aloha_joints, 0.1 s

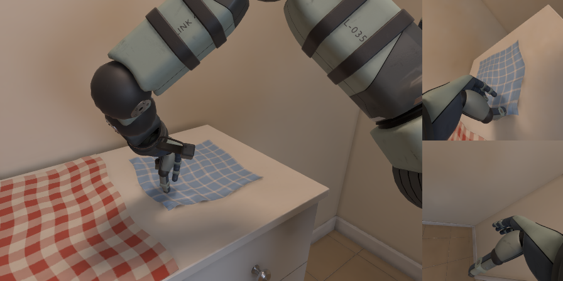R joints 147 -14 50 60 57 -38 -11, 560 50 1210, 0 0 -100, 100 0 0, 81, tips 13 -10 103, 18 89 104, 3 90 105, -11 90 102. L joints 156 37 -89 103 -68 -20 -58, 254 576 998, 0 1 -100, -99 11 0, 15, tips 13 -20 104, 13 -59 106, 6 -37 62, -9 -34 55. Torso joints 733. Camera -224 427 1317, 90 13 -42, 15 -99 1
[2.716, 0.654, -1.548, 1.795, -1.191, -0.351, -1.017, 0.19, 0.013, -0.020, 0.104, 0.013, -0.059, 0.106, 0.006, -0.037, 0.062, -0.009, -0.034, 0.055, 2.558, -0.242, 0.864, 1.054, 1.002, -0.662, -0.200, 1.00, 0.013, -0.010, 0.103, 0.018, 0.089, 0.104, 0.003, 0.090, 0.105, -0.011, 0.090, 0.102, 0.733]

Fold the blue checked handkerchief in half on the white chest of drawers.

[2.710, 0.661, -1.542, 1.798, -1.187, -0.343, -1.026, 0.19, 0.013, -0.020, 0.104, 0.013, -0.059, 0.106, 0.006, -0.037, 0.062, -0.009, -0.034, 0.055, 2.558, -0.242, 0.864, 1.054, 1.003, -0.662, -0.200, 1.00, 0.013, -0.010, 0.103, 0.018, 0.089, 0.104, 0.003, 0.090, 0.105, -0.011, 0.090, 0.102, 0.733]
